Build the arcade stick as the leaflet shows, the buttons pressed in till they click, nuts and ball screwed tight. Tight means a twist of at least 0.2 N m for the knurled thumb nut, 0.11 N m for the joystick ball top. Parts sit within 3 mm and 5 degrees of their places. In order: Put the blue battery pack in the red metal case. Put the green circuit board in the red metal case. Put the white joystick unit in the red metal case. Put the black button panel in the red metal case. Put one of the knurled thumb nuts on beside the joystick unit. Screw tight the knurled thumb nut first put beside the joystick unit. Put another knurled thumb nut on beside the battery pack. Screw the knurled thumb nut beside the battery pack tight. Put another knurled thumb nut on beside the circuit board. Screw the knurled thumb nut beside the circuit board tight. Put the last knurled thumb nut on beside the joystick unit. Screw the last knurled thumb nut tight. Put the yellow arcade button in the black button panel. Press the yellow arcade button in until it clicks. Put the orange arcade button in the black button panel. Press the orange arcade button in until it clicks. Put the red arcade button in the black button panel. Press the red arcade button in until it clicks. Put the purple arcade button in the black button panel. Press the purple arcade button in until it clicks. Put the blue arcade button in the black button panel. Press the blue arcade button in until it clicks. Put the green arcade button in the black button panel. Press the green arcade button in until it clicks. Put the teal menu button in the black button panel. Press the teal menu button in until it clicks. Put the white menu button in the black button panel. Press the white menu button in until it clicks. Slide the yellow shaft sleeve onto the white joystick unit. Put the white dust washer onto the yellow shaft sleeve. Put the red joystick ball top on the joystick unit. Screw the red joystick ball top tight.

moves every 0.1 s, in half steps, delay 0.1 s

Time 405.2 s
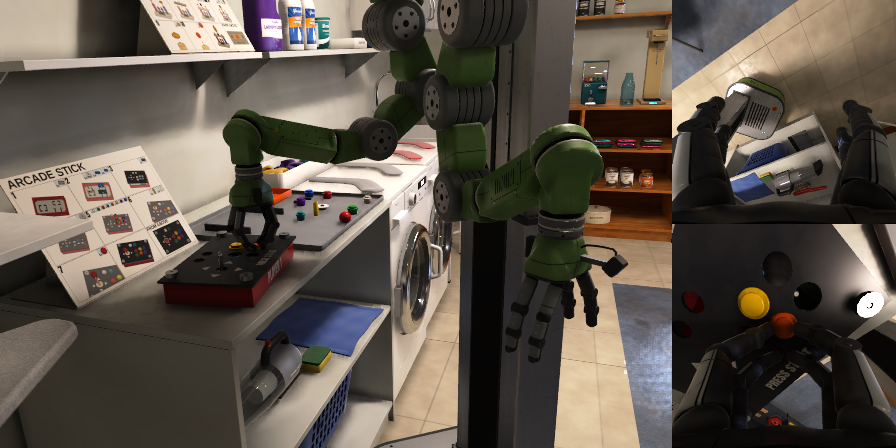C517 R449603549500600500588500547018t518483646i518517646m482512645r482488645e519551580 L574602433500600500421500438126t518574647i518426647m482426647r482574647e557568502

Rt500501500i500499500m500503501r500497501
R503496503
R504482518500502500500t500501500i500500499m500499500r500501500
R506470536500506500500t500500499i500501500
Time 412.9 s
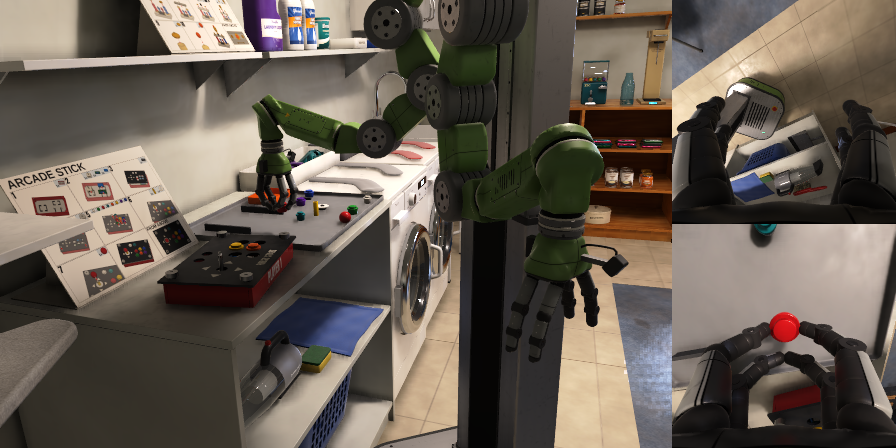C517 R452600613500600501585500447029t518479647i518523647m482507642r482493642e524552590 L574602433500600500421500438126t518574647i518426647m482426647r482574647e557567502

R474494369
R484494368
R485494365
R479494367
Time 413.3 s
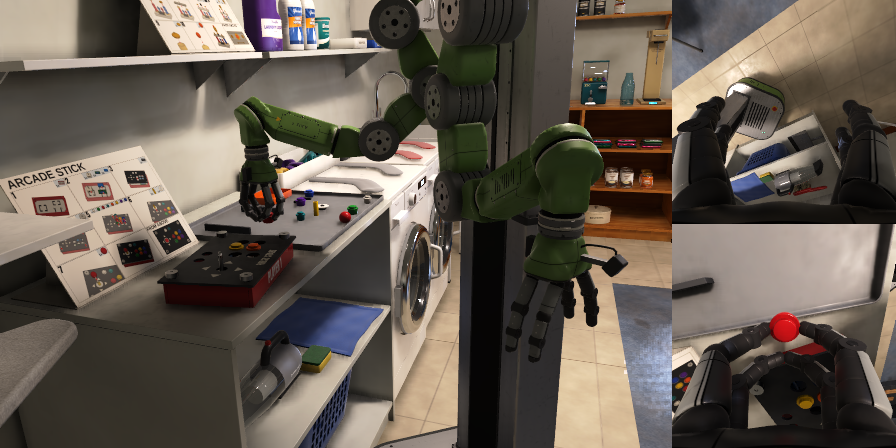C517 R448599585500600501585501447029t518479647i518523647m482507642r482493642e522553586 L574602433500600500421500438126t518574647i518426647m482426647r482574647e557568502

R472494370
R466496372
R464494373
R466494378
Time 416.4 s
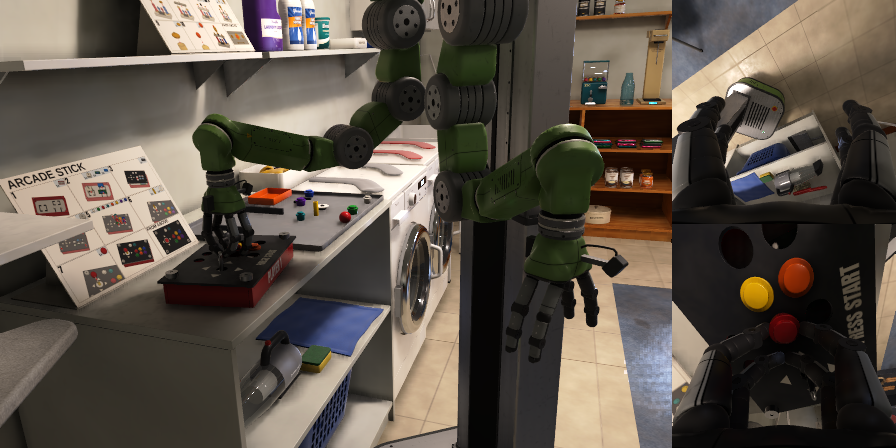C517 R436603541500600500585500447027t518480647i518523647m482507642r482494642e504554573 L574602433500600500421500438126t518574647i518426647m482426647r482574647e557567502

Ri500501500m500501500r500499500
Rt500498500i500501500m500502500r500498500
Rt500498500i500502500m500503500r500498500
Rt500497500i500503500m500503500r500497500
Rt500494499i500506500m500511502r500489502
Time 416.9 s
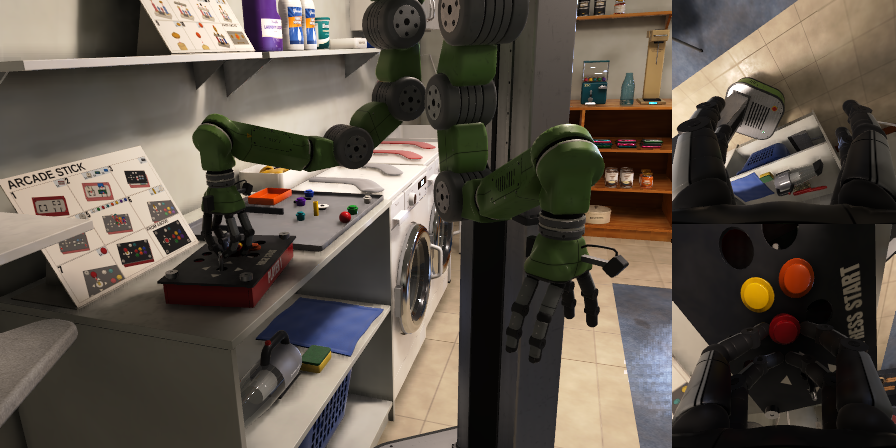C517 R435603541500600500585500447032t518477647i518525647m482509642r482491642e504554573 L574602433500600500421500438126t518574647i518426647m482426647r482574647e557567502

Ri500506500m500513503r500487503
Rm500512504r500488504
Rt500501500i500505500m500508502r500492502
R504496501m500505501r500495501
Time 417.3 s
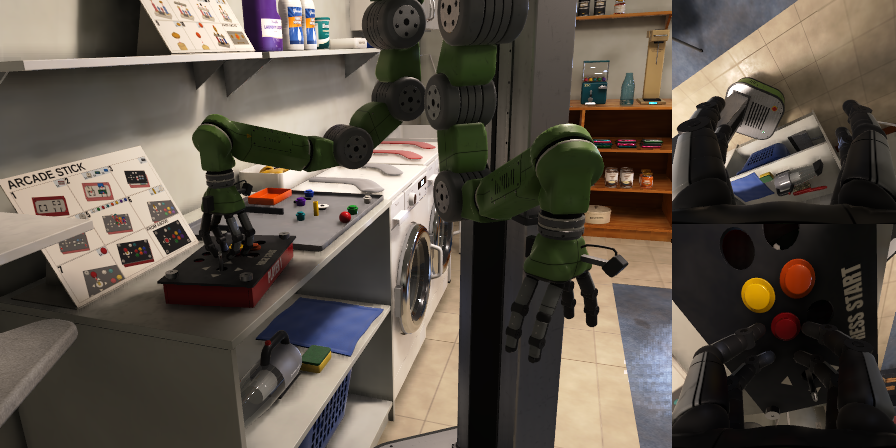C517 R435604541500600500585500447040t518472646i518528646m482522646r482478646e504554573 L574602433500600500421500438126t518574647i518426647m482426647r482574647e557567502

R506486500
R504484501i500500501
R503490501i500496500
Ri500494500
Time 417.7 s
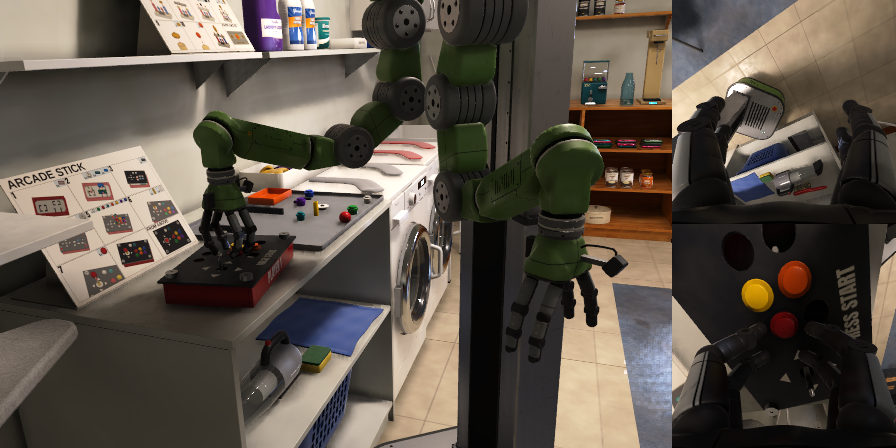C517 R436602541500600500585500447041t518474646i518530647m482526646r482475646e505553573 L574602433500600500421500438126t518574647i518426647m482426647r482574647e557567502

hold
hold
R501500502t500504500i500496500m500496500r500504500
Ri500495500
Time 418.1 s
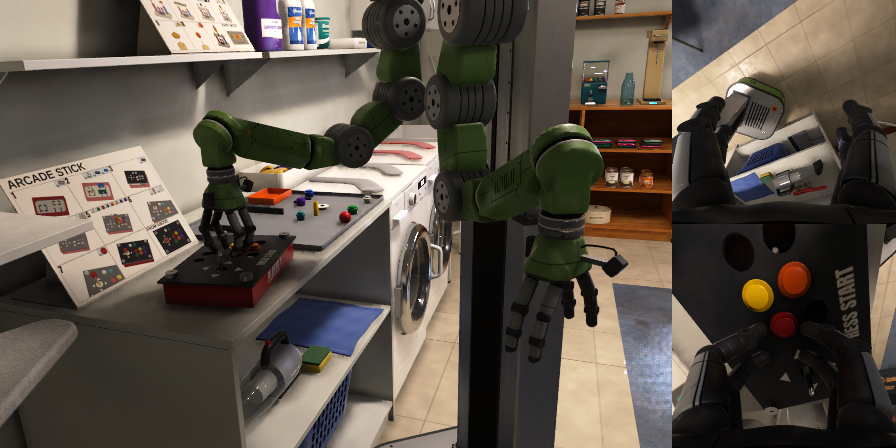C517 R436602541500600500585500447036t518474646i518526647m482526646r482475646e504553573 L574602433500600500421500438126t518574647i518426647m482426647r482574647e557567502

R503502501t500504500i500495500
R503502501t500504500i500495500m500496500r500504500
R503504501t500504500i500495500
R501508502t500504500i500497500m500496500r500504500
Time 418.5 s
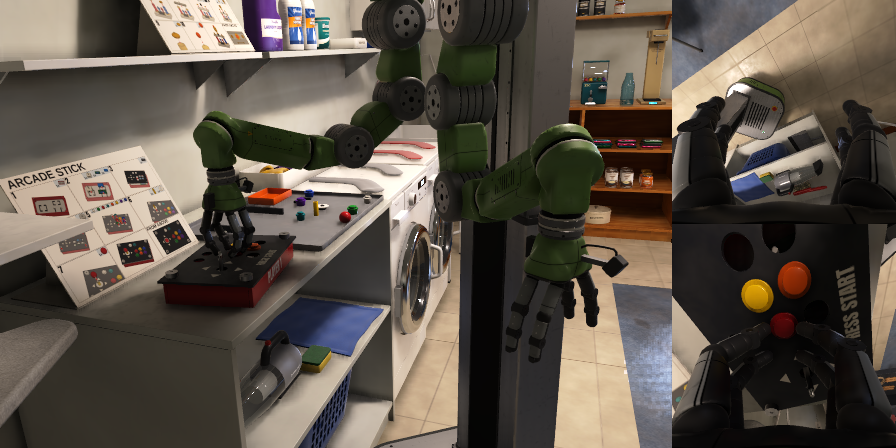C517 R436602541500600500585500447025t518480646i518520647m482521646r482480646e505554573 L574602433500600500421500438126t518574647i518426647m482426647r482574647e557567502

R501510502t500503499i500495498m500496499r500504499
R503512501t500505498i500491497m500493498r500507498
R503512501m500493498r500507498
Rt500506498i500490497m500494498r500506498
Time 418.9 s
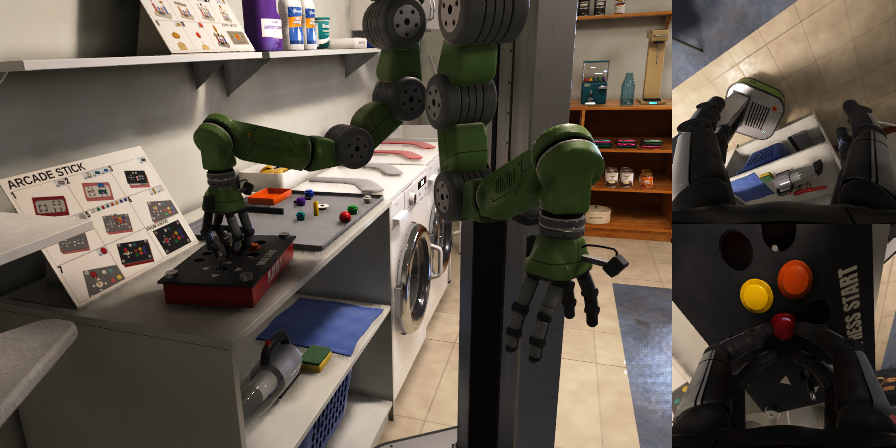C517 R436603541500600500585500447021t518482646i518518646m482515645r482486645e504554573 L574602433500600500421500438126t518574647i518426647m482426647r482574647e557567502

R501500504t500507498i500489497m500495498r500505498
R501492504t500508498i500488497m500496499r500504499
R501492502t500509498i500486496m500496499r500505499
Rt500510497i500484494m500495498r500505498
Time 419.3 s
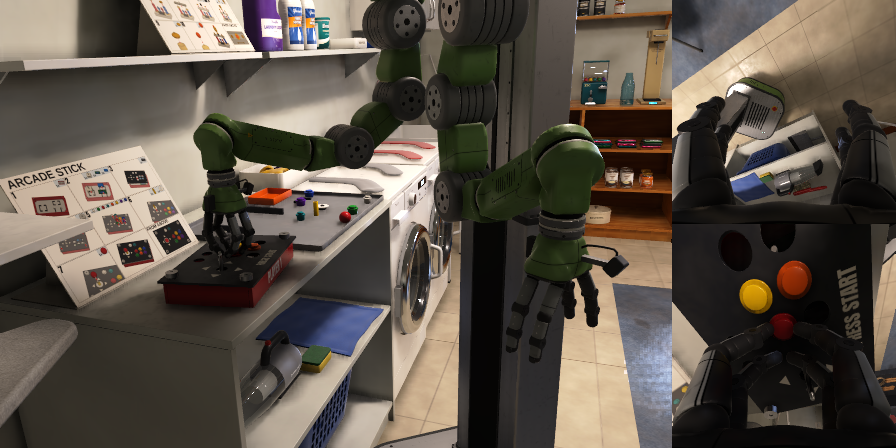C517 R436603541500600500585500447019t518483646i518518646m482509643r482492643e505554573 L574602433500600500421500438126t518574647i518426647m482426647r482574647e557568502

Rt500511497i500481493m500494498r500506498
Rt500506498i500487496m500500501r500500501
R502498506i500493498m500502501r500498501
R502484518t500497500i500499499m500507502r500493502
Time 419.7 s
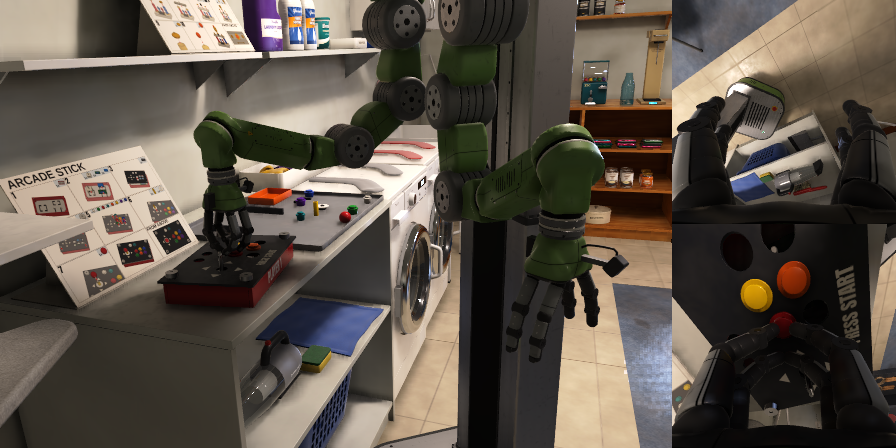C517 R436602541500600500585500447010t518488645i518513646m482507643r482493643e505554573 L574602433500600500421500438126t518574647i518426647m482426647r482574647e557567502

R507472538t500488502i500509501m500515503r500484503
R513478574500502500500t500482502i500518502m500520503r500479503
R520492607500504500500t500486501i500517502m500517502r500483502
R524502625500504500500e544498542 Le500502500
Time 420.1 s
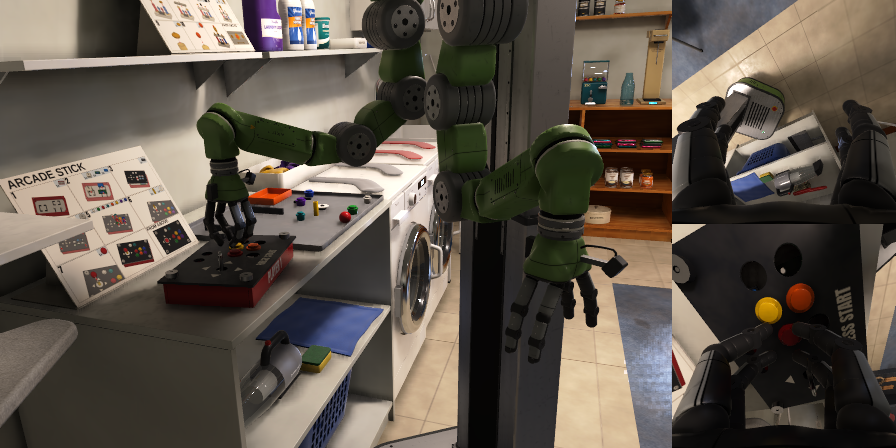C517 R438598552500600500584500446034t518474647i518523647m482524646r482476646e510553579 L574602433500600500421500438126t518574647i518426647m482426647r482574647e557567502

R526504629500504500500
R524504631502504499500
R524504629502504499500
R524504629502504499500
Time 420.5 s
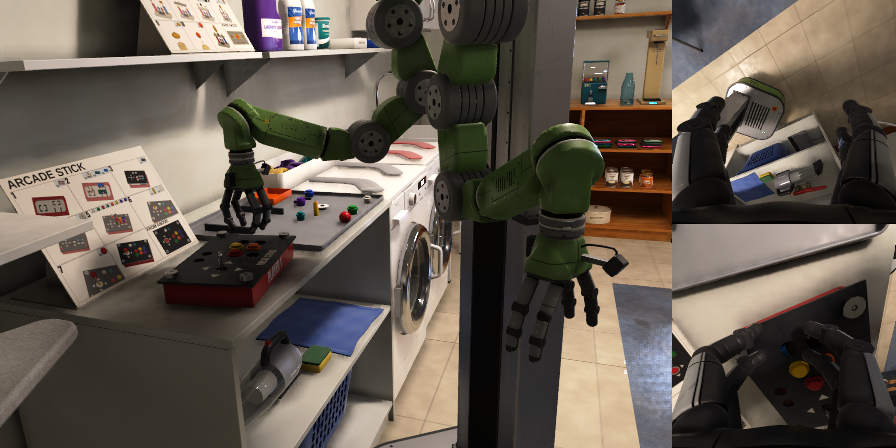C517 R443599580499600499583500444045t518470646i518530647m482530647r482470647e519553586 L574602433500600500421500438126t518574647i518426647m482426647r482574647e557568502

R524504629502504499500
R524504629504506499500
R524504629
R522504632502504499500
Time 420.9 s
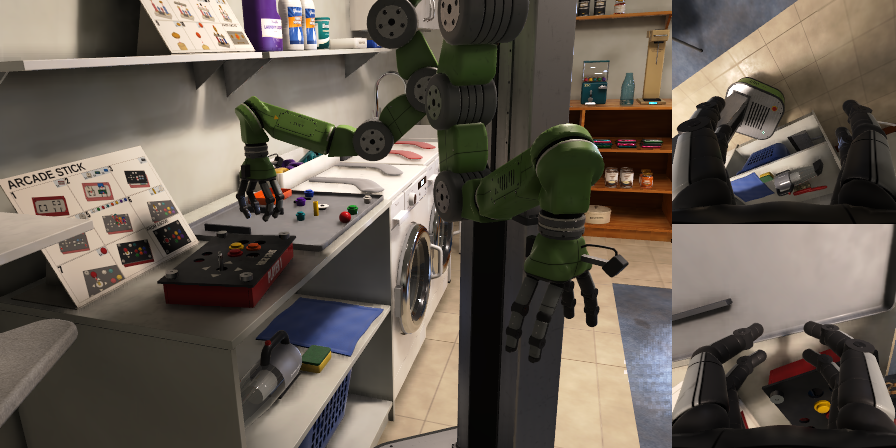C517 R448600608500600499581500441045t518470646i518530647m482531647r482470647e521552591 L574602433500600500421500438126t518574647i518426647m482426647r482574647e557568502

R522504632502504499500
R524504629502504499500
R524502629502504499500
R524502629502506499500
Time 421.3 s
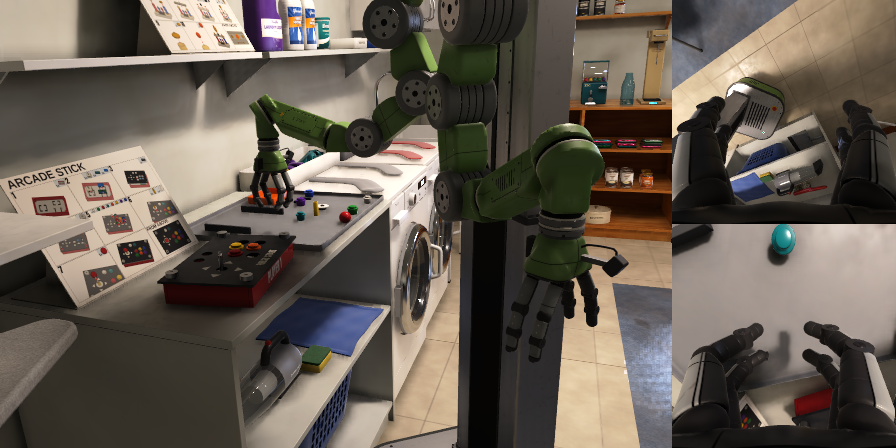C517 R452601636500600499579499439045t518470646i518530647m482531647r482470647e516551598 L574602433500600500421500438126t518574647i518426647m482426647r482574647e557568502

R524502631
R524502631504504501500
R524502629504506501500
R522502624
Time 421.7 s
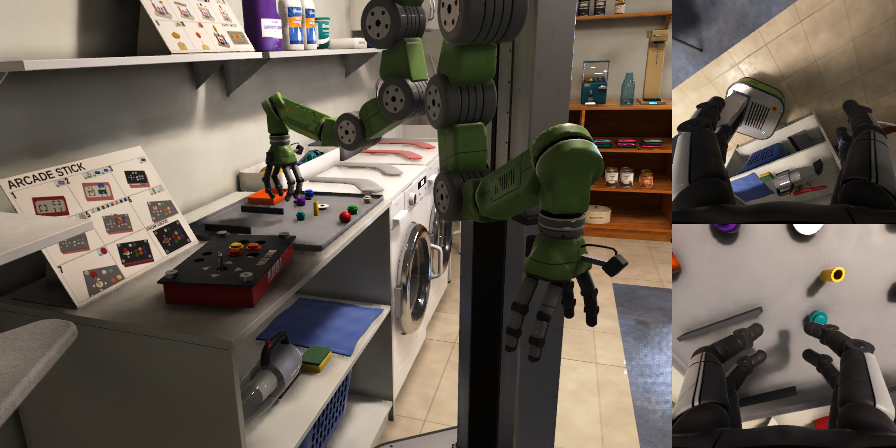C517 R458602667500600499576499435045t518470646i518530647m482531647r482470647e510548612 L574602433500600500421500438126t518574647i518426647m482426647r482574647e557568502

R520502614502504499500
R516500590
R511498562503502501500
R507498532
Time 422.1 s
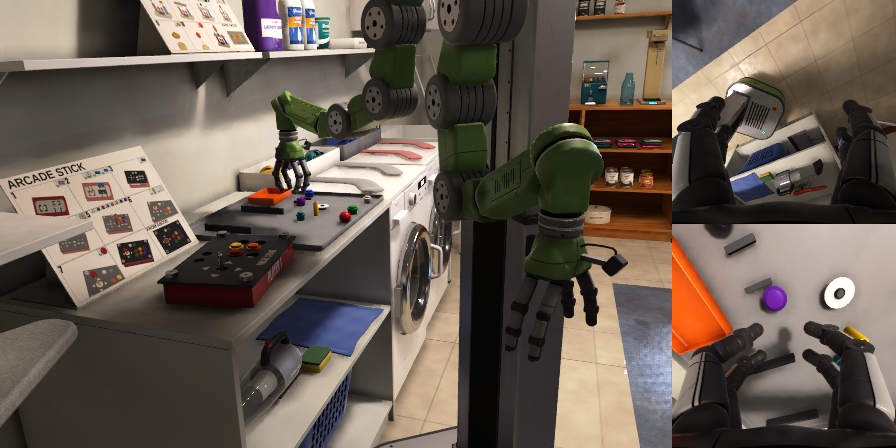C517 R461602686501600499575499434045t518470646i518530647m482531647r482470647e506543625 L574602433500600500421500438126t518574647i518426647m482426647r482574647e557568502

hold
R502496499
hold
hold
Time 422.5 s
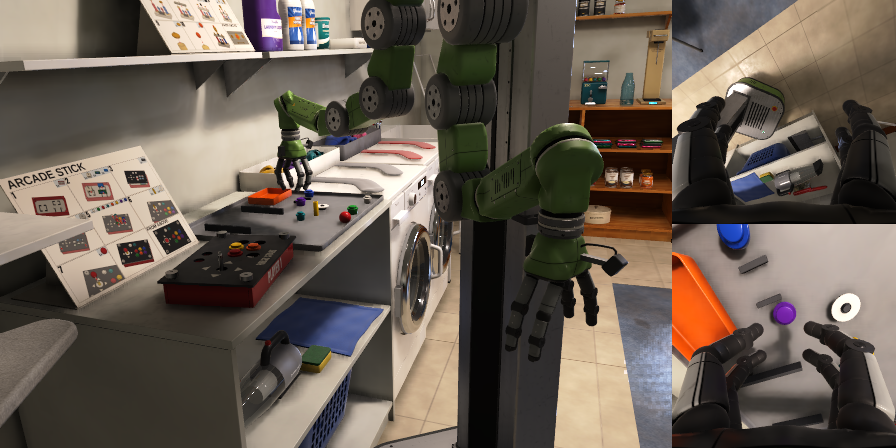C517 R462602689500600500575500434045t518470646i518530647m482531647r482470647e506543626 L574602433500600500421500438126t518574647i518426647m482426647r482574647e557568502

hold
hold
R501498497
R501498496
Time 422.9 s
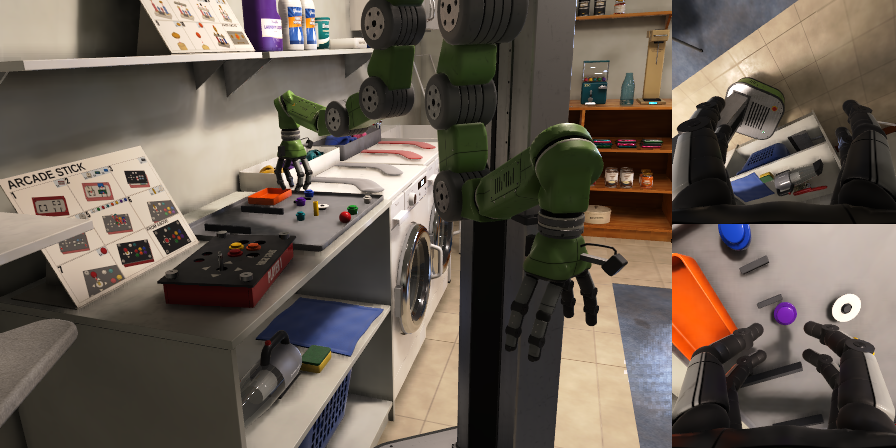C517 R462602689500600500575500434045t518470646i518530647m482531647r482470647e506543626 L574602433500600500421500438126t518574647i518426647m482426647r482574647e557568502

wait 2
R501498497
hold
R502500499
R504516501
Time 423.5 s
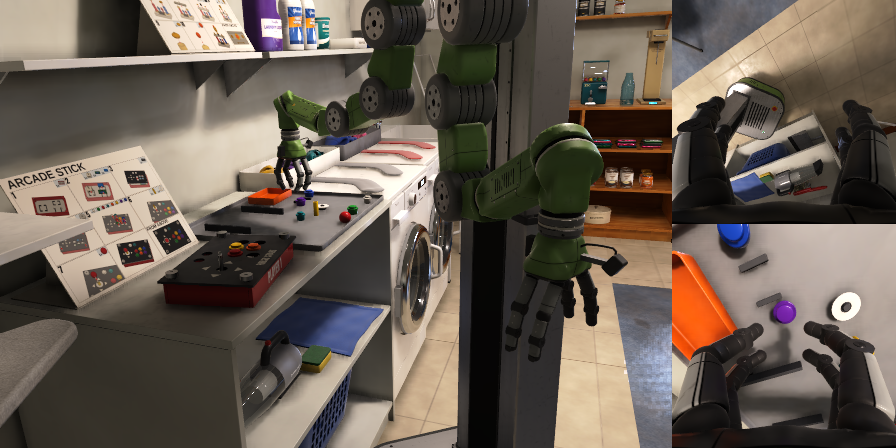C517 R461602688500600500575500434045t518470646i518530647m482531647r482470647e506543626 L574602433500600500421500438126t518574647i518426647m482426647r482574647e557568502

R509532501500502500500
R509542501
R504542501
R502536499
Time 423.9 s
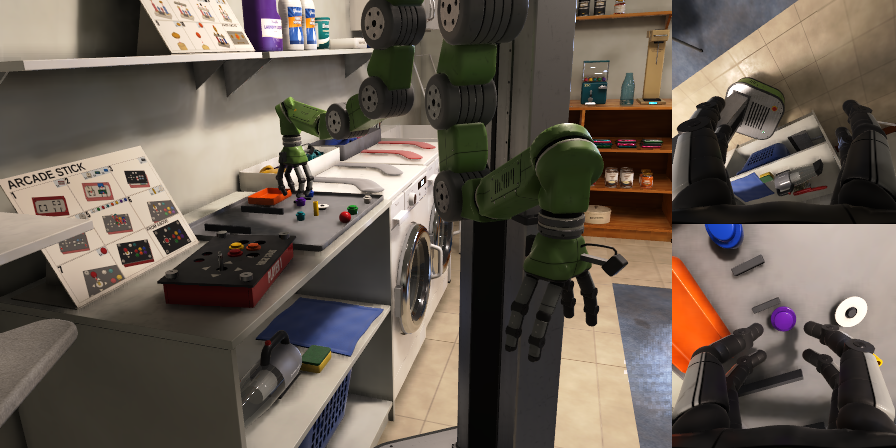C517 R462610689500600500574499433045t518470646i518530647m482531647r482470647e506546626 L574602433500600500421500438126t518574647i518426647m482426647r482574647e557568502

R502526499
hold
R501502497
hold
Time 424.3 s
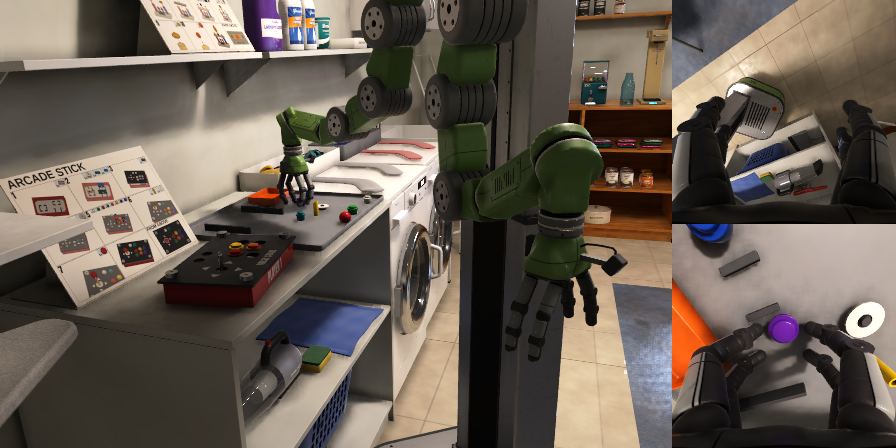C517 R462614689500600500574500433045t518470646i518530647m482531647r482470647e506547626 L574602433500600500421500438126t518574647i518426647m482426647r482574647e557568502

hold
hold
Rt500505500i500494500m500494500r500506500
Rt500511500i500488500m500489500r500512500
Rt500512500i500487500m500488500r500512500
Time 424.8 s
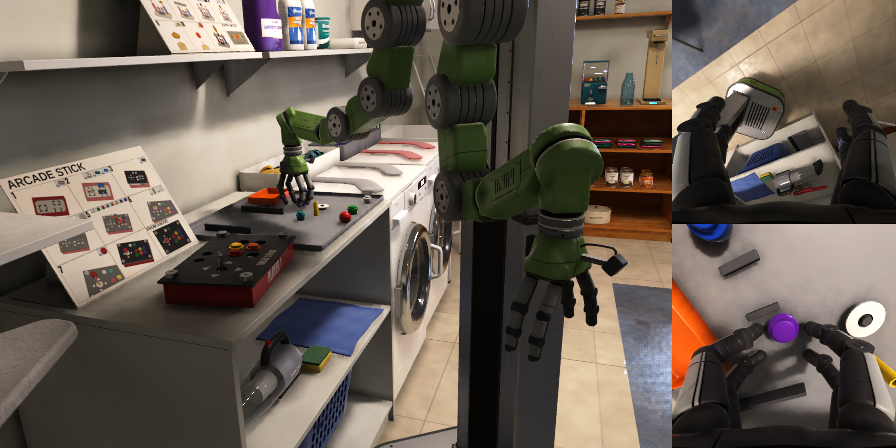C517 R462615689500600500574500433034t518475646i518525647m482526647r482475647e506547626 L574602433500600500421500438126t518574647i518426647m482426647r482574647e557568502

Rt500502500i500496499m500496499r500504499
Rt500504498i500490496m500494497r500506497
Rt500509496i500484493m500489495r500511495
R502486493500502500500t500512495i500484494m500488495r500512495
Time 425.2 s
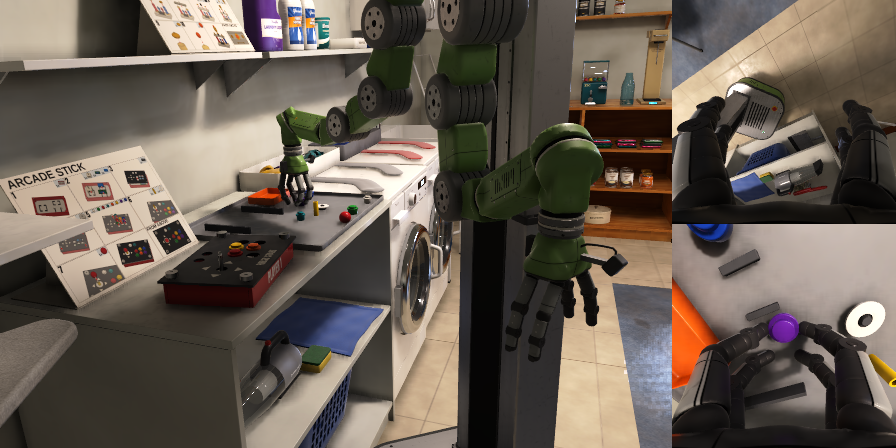C517 R462615689500600500574500433030t518476647i518522647m482518645r482483645e506547626 L574602433500600500421500438126t518574647i518426647m482426647r482574647e557568502

R501466485500506500500t500514496i500483495m500490497r500510497
R496460459500516500500r500505499
R491472420500532500500m500498500
R488482392500544500500i500482494
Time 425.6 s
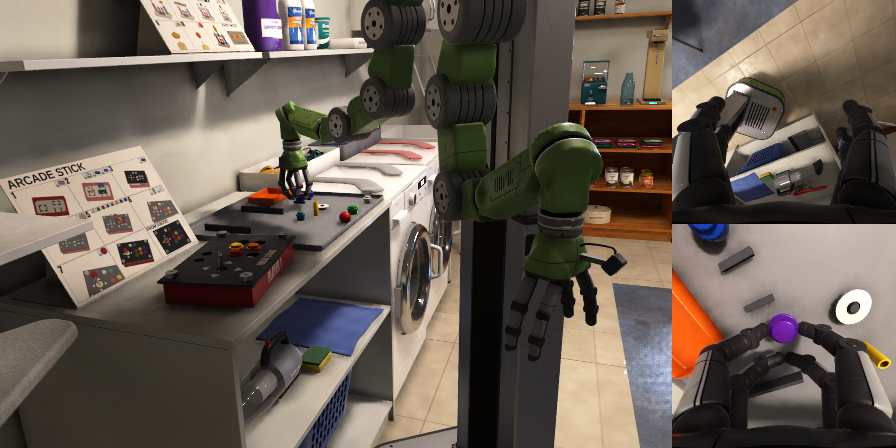C517 R462609683500600500568500427029t518478646i518523647m482507641r482493642e509549619 L574602433500600500421500438126t518574647i518426647m482426647r482574647e557568502

R486486380498550501500
R485486378497552499500
R485488378497550499500
R485488378497550499500
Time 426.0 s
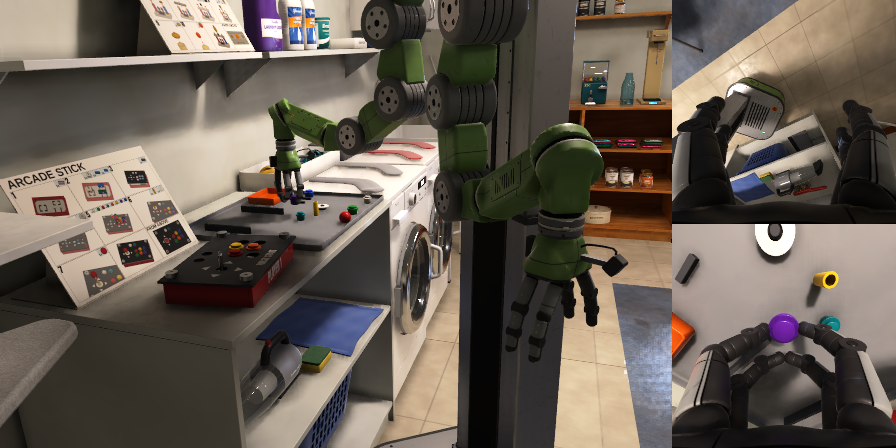C517 R458605657500600501537501407029t518478647i518523647m482507642r482493642e515554603 L574602433500600500421500438126t518574647i518426647m482426647r482574647e557568502

R485488378497552499500
R485488378498552501500
R485488376498550501500
R483488377497550499500
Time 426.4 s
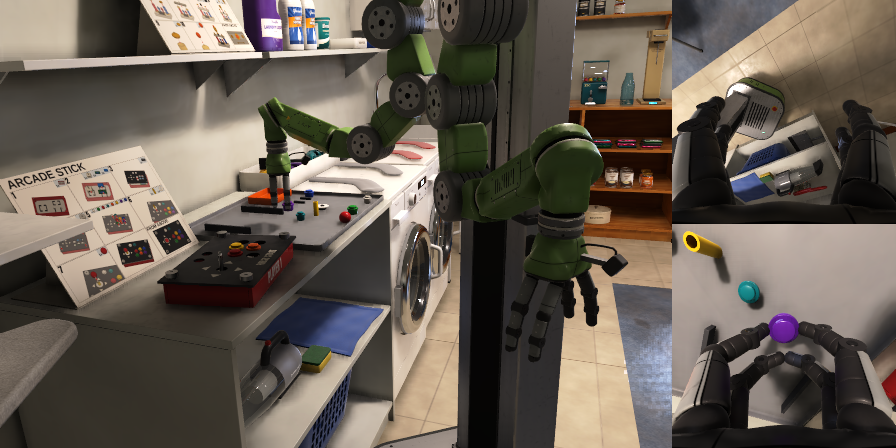C517 R455603631500600501499501400029t518478647i518523647m482507642r482493642e522557593 L574602433500600500421500438126t518574647i518426647m482426647r482574647e557568502

R478488381496552499500
R476490381496552501500
R476488381498550501500
R481488379498550501500
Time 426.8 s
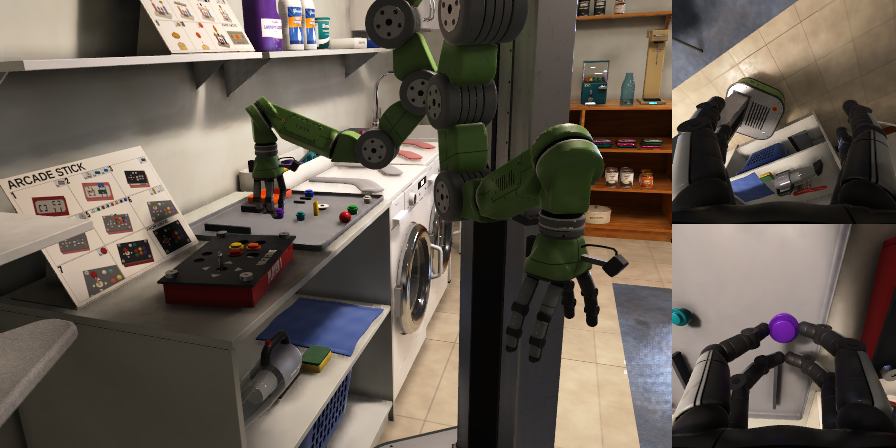C517 R450600605500600501462501407029t518478647i518523647m482507642r482493642e523559589 L574602433500600500421500438126t518574647i518426647m482426647r482574647e557568502

R490488379498550501500
R495488381496548499500
R496488385496548499500
R493496407498538501500
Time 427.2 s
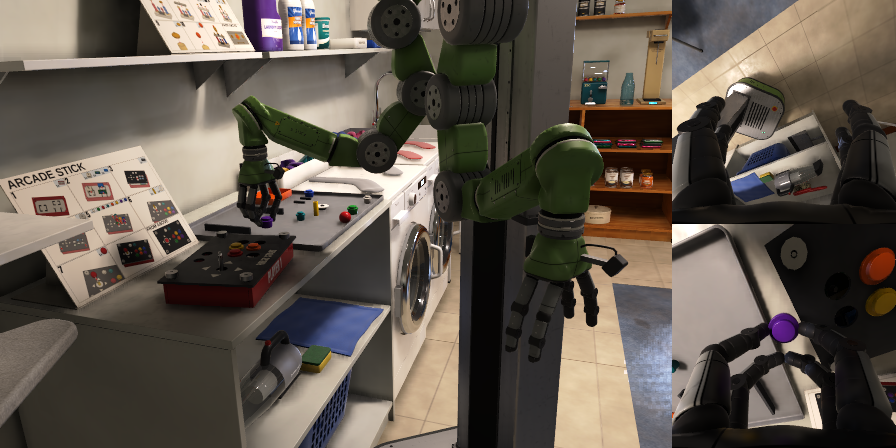C517 R448597579500600501431501427029t518478647i518523647m482507642r482493642e520560585 L574602433500600500421500438126t518574647i518426647m482426647r482574647e557568502

R495512438498522501500
R497516467
R500508487498504501500
R502500499498502501500
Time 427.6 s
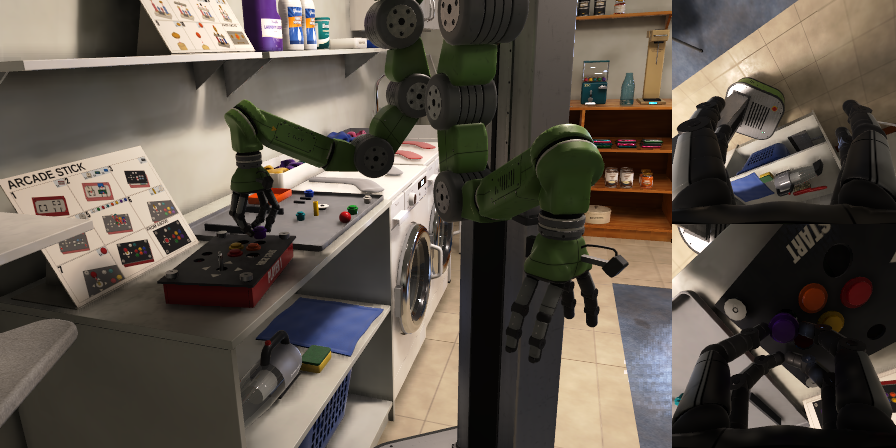C517 R447599567500600501421500439029t518478647i518523647m482507642r482493642e518562583 L574602433500600500421500438126t518574647i518426647m482426647r482574647e557568502

hold
hold
R500500500
hold
